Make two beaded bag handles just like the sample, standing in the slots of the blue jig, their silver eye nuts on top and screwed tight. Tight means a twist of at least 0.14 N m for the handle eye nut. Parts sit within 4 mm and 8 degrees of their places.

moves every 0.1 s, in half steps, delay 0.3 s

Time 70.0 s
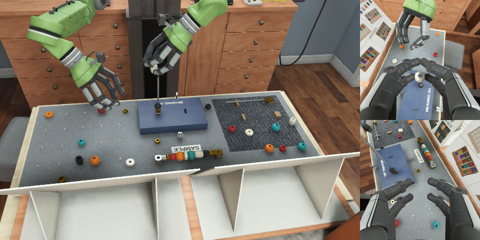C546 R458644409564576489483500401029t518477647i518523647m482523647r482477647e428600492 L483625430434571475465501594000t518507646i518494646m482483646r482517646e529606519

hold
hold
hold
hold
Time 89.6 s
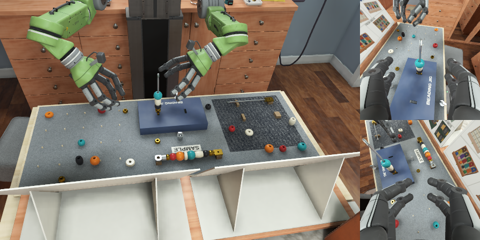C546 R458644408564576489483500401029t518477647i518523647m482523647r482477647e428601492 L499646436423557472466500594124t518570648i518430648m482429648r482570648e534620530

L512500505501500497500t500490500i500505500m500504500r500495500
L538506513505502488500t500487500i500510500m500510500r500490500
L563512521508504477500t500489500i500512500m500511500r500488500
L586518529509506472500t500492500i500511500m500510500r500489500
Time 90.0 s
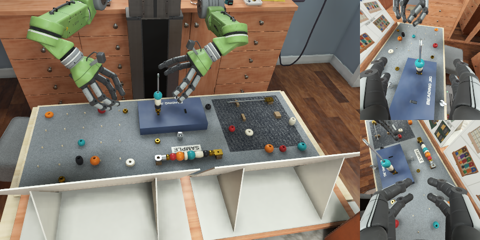C546 R458644409564576489483500401029t518477647i518523647m482523647r482477647e428601492 L500646437423557472466500594126t518574647i518426646m482427647r482573647e534620530

L597520532511508468500t500494500i500511500m500510500r500489500
L601522534512508465500t500495500i500511500m500510500r500489500
L601522534511506463500t500495500i500511500m500510500r500489500
L601522534509506464500t500494499i500511498m500510499r500489498
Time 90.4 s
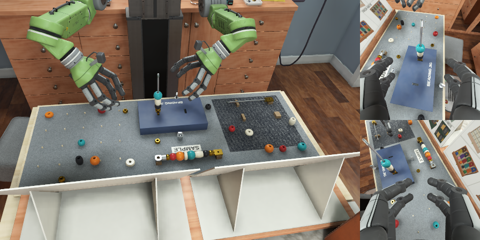C546 R458644409564576489483500401029t518477647i518523647m482523647r482477647e428601492 L514650441433570478469500595103t518560647i518440647m482440647r482559647e537617529

L601522534509508464500t500493500i500512494m500510497r500489494
L601522534511508463500t500492500i500512489m500511493r500488489
L600522532509506464500t500492498i500513486m500513486r500487486
L601524534509506464500t500491495i500511490m500512487r500489490
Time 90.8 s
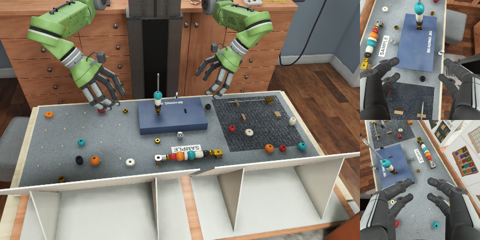C546 R458644409564576489483500401029t518477647i518523647m482523647r482477647e428601492 L536655448451586486473500596082t518552647i518454646m482452647r482545646e540614528

L599524535509506464500t500491491i500510494m500511490r500490494
L598526533508506465500t500491488i500509498m500510496r500491498
L594532531506506466500t500489489i500506499m500509499r500494499
L584540530507506468500t500491493i500505500m500505500r500495500
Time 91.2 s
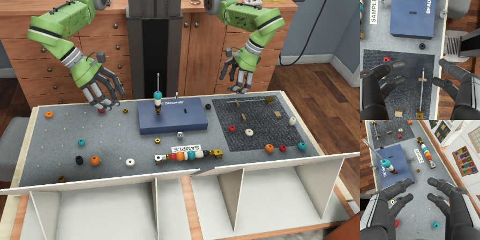C546 R458644409564576489483500401029t518477647i518523647m482523647r482477647e428601492 L558661455474596494478500598055t518541643i518470632m482468633r482530632e542615527

L567550524506504474500t500492497i500504500m500505500r500496500
L536558514503502485500t500492499m500503500
L513554506
L502530503t500496500
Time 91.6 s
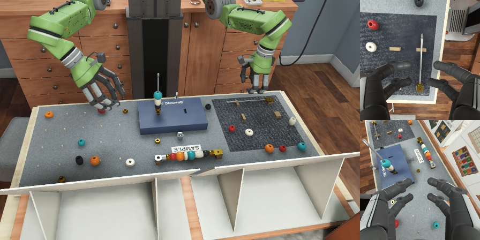C546 R458644409564576489483500401029t518477647i518523647m482523647r482477647e428601492 L578668461495600500482499598035t518529631i518478631m482477631r482522631e544621528

Lt500501499i500502499m500502499r500498499
Lt500499499i500505498m500505498r500495498
Lt500500499i500499500m500501500r500501500e500518500
Lt500497501i500498501m500498501r500502501
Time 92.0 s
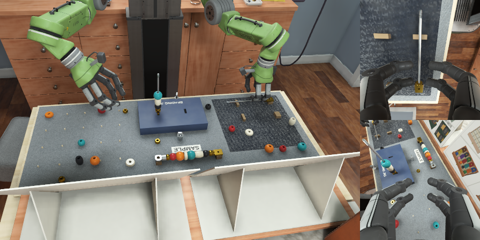C546 R458644408564576489483500401029t518477647i518523647m482523647r482477647e428601492 L581677462499600501483499598026t518522631i518480631m482480631r482520631e543624528

Lt500498501m500497501
hold
hold
hold
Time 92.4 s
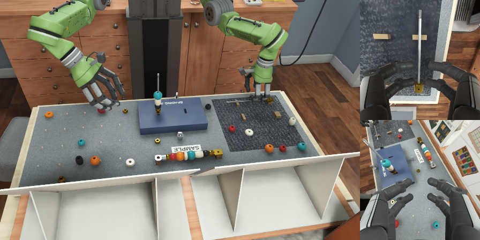C546 R458644409564576489483500401029t518477647i518523647m482523647r482477647e428601492 L581677462500600500483499598024t518521630i518481630m482481630r482519630e543625528

hold
hold
L498498501
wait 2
L500516500499500498500t500497500i500502500m500501500r500498500
L500530500t500498500i500501500r500499500
L500534500t500497498i500504498m500504498r500496498
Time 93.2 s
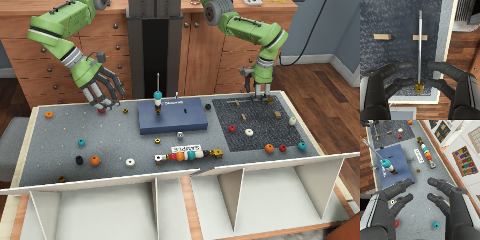C546 R458644409564576489483500401029t518477647i518523647m482523647r482477647e428601492 L581677462500600500483499598024t518520631i518480631m482480630r482520631e543625528

L500530500t500498500i500502500m500502500r500498500
L499520503t500501500i500501500m500501500r500499500
Lt500499499i500503499m500503499r500497499
Lt500501500i500500501m500500501r500500501
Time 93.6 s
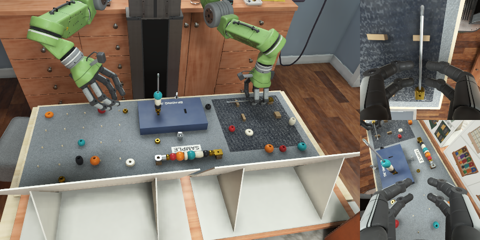C546 R458644409564576489483500401029t518477647i518523647m482523647r482477647e428601492 L581684462500600500483500598018t518517630i518483630m482483629r482517630e543628529

Lt500498499i500503499m500503499r500497499
Lt500498501i500502501m500501501r500498501
Lt500496501i500505501m500504501r500495501
Lt500496501i500504501m500504501r500496501
Lt500496500i500505500m500505500r500495500
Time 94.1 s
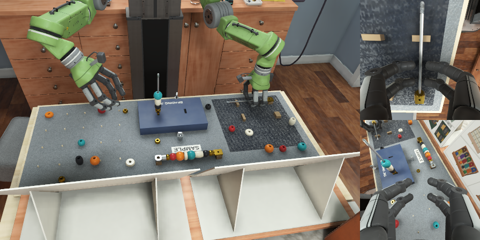C546 R458644409564576489483500401029t518477647i518523647m482523647r482477647e428601492 L581685462500600500483500598016t518516630i518484630m482484630r482516630e543628529

Lt500496500i500506500m500505500r500494500
Lt500496500i500505500m500505500r500495500
Lt500496500i500505500m500505500r500495500
Lt500496500i500500499m500505500r500500499
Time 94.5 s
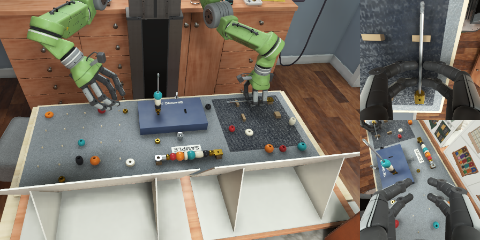C546 R458644408564576489483500401029t518477647i518523647m482523647r482477647e428601492 L581685462500600500483500598006t518512631i518490631m482489631r482511631e543628529

Lt500500499i500503498m500503498r500496498
Lt500498498i500507496m500505496r500493496
Lt500498497
Li500505497
Li500506496m500506496r500493496
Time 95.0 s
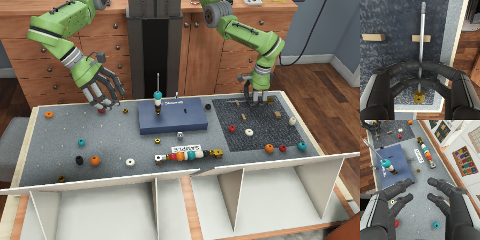C546 R458644409564576489483500401029t518477647i518523647m482523647r482477647e428601492 L581685462500600500483500598000t518509630i518493631m482492631r482508631e543628529

Lt500497498i500507496r500492496
Li500508496m500507495r500491495
Lt500496498m500508495
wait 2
Re501498497 L499474503e502500496
Re501504497 L496450500499500503500
L483440494496500514500
L465446488495500524500
L454456485495500531500
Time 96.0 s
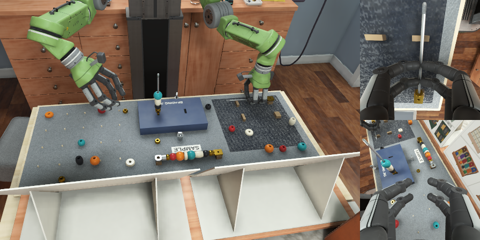C546 R458644408564576489483500401029t518477647i518523647m482523647r482477647e428601492 L581680462500600500483500598000t518509630i518493631m482492631r482508631e543627529

L448466482494500538500
L447472480494500541500
L446474478494500541500
L445474481493500539500
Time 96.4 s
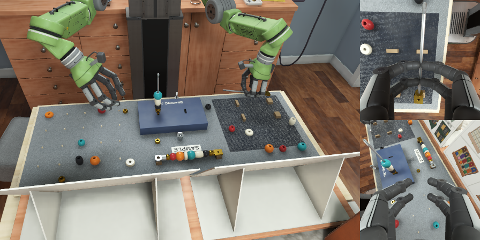C546 R458644409564576489483500401029t518477647i518523647m482523647r482477647e428601492 L571671458479598496483500598000t518509630i518493631m482492631r482508631e545621527

L445474481493500539500
L445472481493500539500e511490487
L447474480493500539500
L448476482492500542500
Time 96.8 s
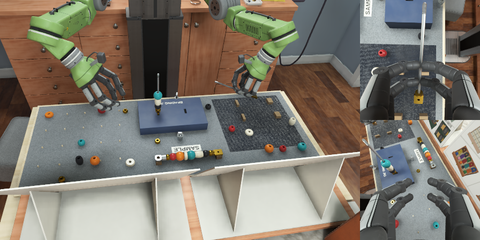C546 R458644408564576489483500401029t518477647i518523647m482523647r482477647e428601492 L559665453453588492483500598000t518509630i518493631m482492631r482508631e547616524

L447476480492500542500
L448476482493500539500
L446476483493498539500
L446476483493498539500
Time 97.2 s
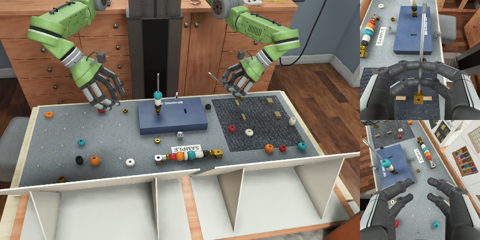C546 R458644409564576489483500401029t518477647i518523647m482523647r482477647e428601492 L547660449430570488483500599000t518509630i518493631m482492631r482508631e549614522

L446478483493500539500
L448478482493500539500
L449480481493500539500
L451480483493500539500
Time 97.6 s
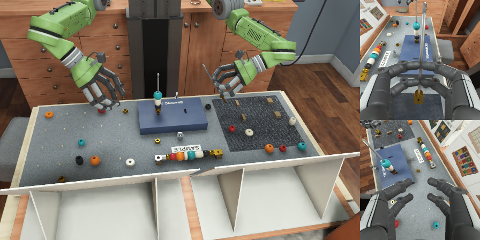C546 R458644409564576489483500401029t518477647i518523647m482523647r482477647e428601492 L535655445413547484482500598000t518509630i518493631m482492631r482508631e550615520

L449480484493500539500
L449486484493500536500
L449492484494498534500
L454510488495498524500
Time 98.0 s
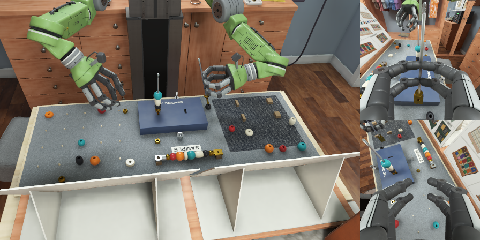C546 R458644408564576489483500401029t518477647i518523647m482523647r482477647e428601492 L524650440403520483483500599000t518509630i518493631m482492631r482508631e549617517

L459526494496500514500
L476520498
hold
L499500503
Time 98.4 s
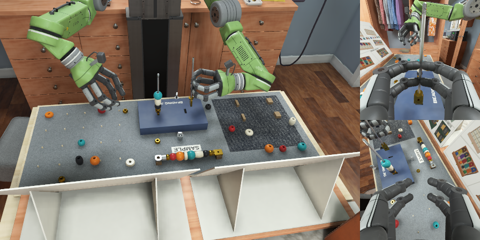C546 R458644408564576489483500401029t518477647i518523647m482523647r482477647e428601492 L514651437401501483483500599000t518509630i518493631m482492631r482508631e547620513

hold
L499500503500498500500
L500506504504496502500
L500514504505496504500
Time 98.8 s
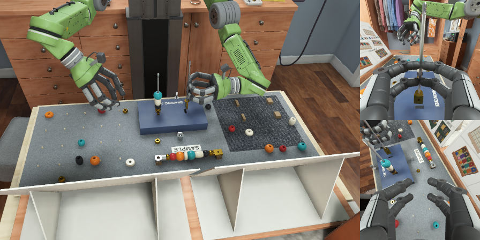C546 R458644409564576489483500401029t518477647i518523647m482523647r482477647e428601492 L513652437402501483483500598000t518509630i518493631m482492631r482508631e547621513

L500516504502496503500
L499516503501498502500
L499516503
L501516502
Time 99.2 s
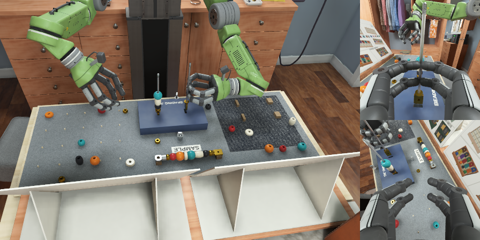C546 R458644409564576489483500401029t518477647i518523647m482523647r482477647e428601492 L513655437402499480480498598000t518509630i518493631m482492631r482508631e547622514

hold
L499502503
hold
hold
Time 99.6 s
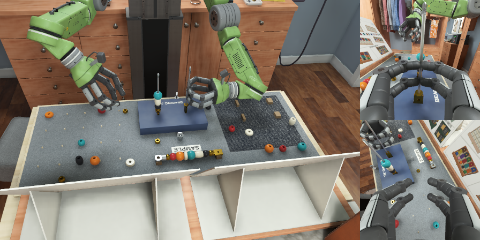C546 R458644408564576489483500401029t518477647i518523647m482523647r482477647e428601492 L513658437402499480480497598000t518509630i518493631m482492631r482508631e547623512

L499506503
L499516503
L501520502
L501518502
hold
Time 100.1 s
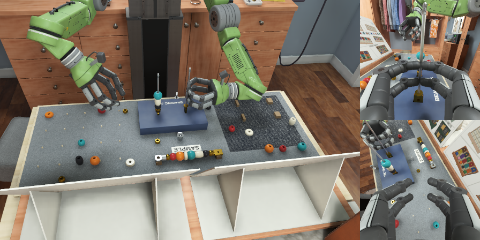C546 R458644409564576489483500401029t518477647i518523647m482523647r482477647e428601492 L513660437402499480480497598000t518509630i518493631m482492631r482508631e547623512

L499502503
hold
Lt500496497m500509494
Lt500497498i500506497m500507496r500493497
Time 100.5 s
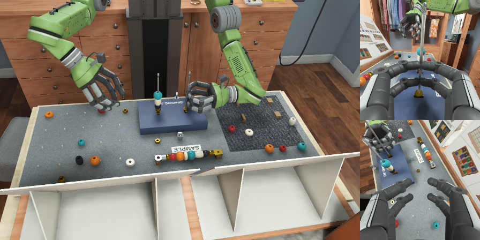C546 R458644408564576489483500401029t518477647i518523647m482523647r482477647e428601492 L513663437402499480480497598000t518509630i518493631m482492631r482508631e548624511

Lt500499499i500502499m500502498r500498499
Lt500501500i500499500m500499500r500501500
Lt500501500
Lt500502500i500498500m500498500r500502500
Lt500503500i500497500m500497500r500503500
Lt500506500i500492500m500494500r500507500
